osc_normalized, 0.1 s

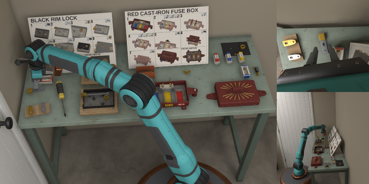R 222 856 57, -15 22 -96, 84 54 -1, 34. Camera -770 -70 1521, 58 22 -78, 31 -95 -4

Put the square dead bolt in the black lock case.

[-0.008, 0.013, -0.057, 0.000, 0.000, 0.000, 0.38]
